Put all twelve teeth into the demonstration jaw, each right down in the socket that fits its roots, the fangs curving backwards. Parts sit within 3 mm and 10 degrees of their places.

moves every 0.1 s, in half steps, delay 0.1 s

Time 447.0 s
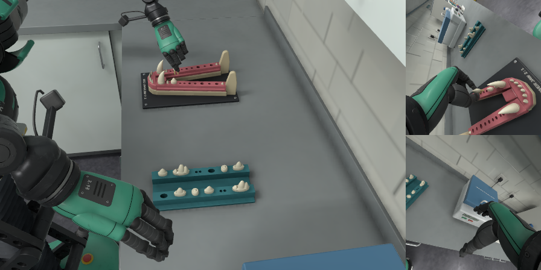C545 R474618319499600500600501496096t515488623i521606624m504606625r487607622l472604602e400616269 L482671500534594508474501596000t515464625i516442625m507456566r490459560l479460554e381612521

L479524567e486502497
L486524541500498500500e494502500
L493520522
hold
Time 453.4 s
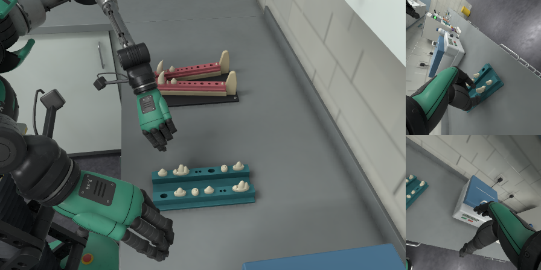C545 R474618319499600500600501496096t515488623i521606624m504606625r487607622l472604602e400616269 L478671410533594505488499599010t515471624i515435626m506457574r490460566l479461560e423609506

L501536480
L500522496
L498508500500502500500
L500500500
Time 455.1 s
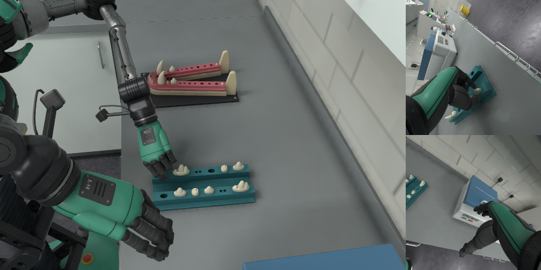C545 R474618319499600500600501496096t515488623i521606624m504606625r487607622l472604602e400616269 L478688404534594504488500599010t515471624i515435626m506457574r490460566l479461560e430616500

hold
hold
Lt500497500i500504500
Lt500495500i501506500
Lt500495500i501506500
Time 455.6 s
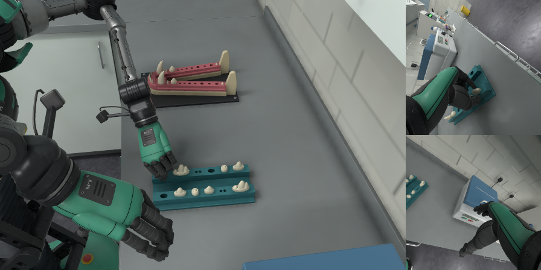C545 R474618319499600500600501496096t515488623i521606624m504606625r487607622l472604602e400616269 L478688404534594504488500599008t515470624i515437626m506457574r490460566l479461560e430616500

Lt500495500i501506500
Lt500495500i500506500
Lt500499499i500503499
Lt501495498i501506497m500500499r500500498l500500498
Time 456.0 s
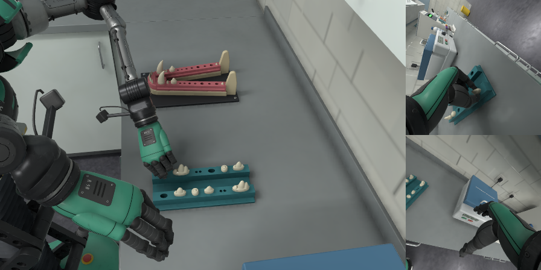C545 R474618319499600500600501496096t515488623i521606624m504606625r487607622l472604602e400616269 L478688404534594504488500599002t515466625i516442627m506457574r490460566l479461560e430616500

Lt501494498m500500497r500500497
L500498500t501493498i501507498l501500497
L500488500m500500497r500500497
L500474502m500500497r500500497l501499497
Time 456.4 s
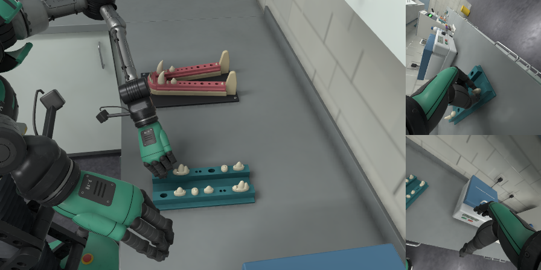C545 R474618319499600500600501496096t515488623i521606624m504606625r487607622l472604602e400616269 L478687404534594504488500599001t515466624i516442626m506457571r491460563l479461557e430616500

L500452506m500500497
L501436516
L504438546500502500500m500500497r499499498l500499499
L506448580
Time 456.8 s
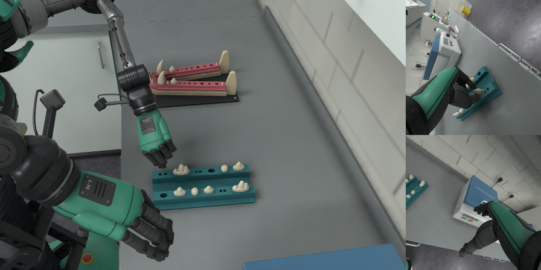C545 R474618319499600500600501496096t515488623i521606624m504606625r487607622l472604602e400616269 L478678406535594504488501599001t515466624i516442626m506456568r491460561l479460555e428612502

L509464603500504500500
L511476611
L510486613502504502500
L510490613502504502500
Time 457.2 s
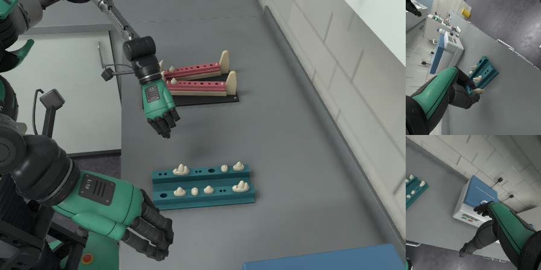C545 R474618319499600500600501496096t515488623i521606624m504606625r487607622l472604602e400616269 L480671427535594503490501600001t515466624i516442626m506456566r490459559l479459554e413610513

L512496613500506500500
L512498615
L512500615502504500500
L512500613502504500500
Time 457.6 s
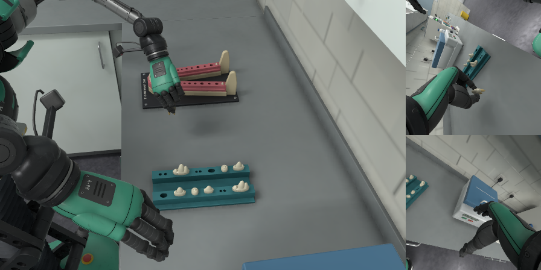C545 R474618319499600500600501496096t515488623i521606624m504606625r487607622l472604602e400616269 L482670450535594501493501600001t515466624i516442626m506456566r490459559l479459554e399611518

L512502613502504500500
L510504613500504500500
L510506613500504500500
L511508611500504500500
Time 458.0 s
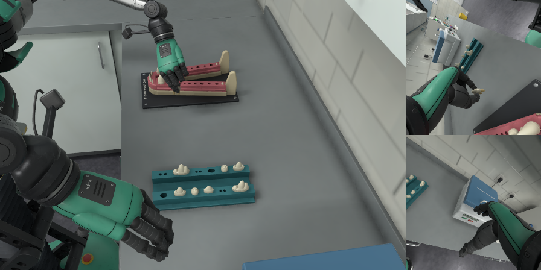C545 R474618319499600500600501496096t515488623i521606624m504606625r487607622l472604602e400616269 L484670474535594500496501600001t515466624i516442626m506456566r490459559l479459554e391611520

L511514599502504500500
L510516585502504500500
L507520558
L504520534
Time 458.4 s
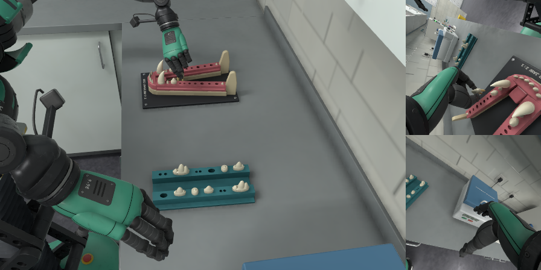C545 R474618319499600500600501496096t515488623i521606624m504606625r487607622l472604602e400616269 L486673493535594500499501600001t515466624i516443626m506456566r490459559l479459554e391612520

L501514514
hold
hold
hold
hold
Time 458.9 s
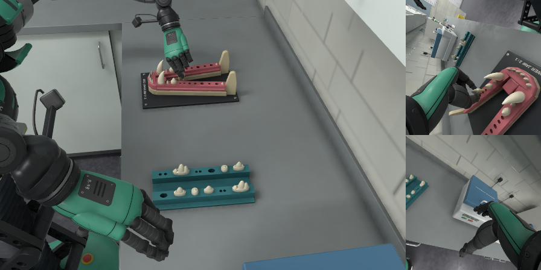C545 R474618319499600500600501496096t515488623i521606624m504606625r487607622l472604602e400616269 L487676496535594500499500600001t515466624i516443626m506456566r490459559l479459554e392612520

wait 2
L502504498498502502500
L504508496
L502510496
L500508498498500500500
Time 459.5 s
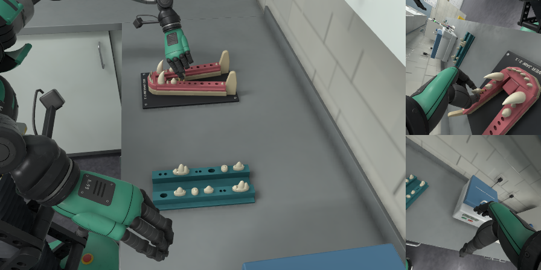C545 R474618319499600500600501496096t515488623i521606624m504606625r487607622l472604602e400616269 L487677495534594499500501600001t515466624i516443626m506456566r490459559l479459554e393612520

L500508500
L500510500
hold
hold
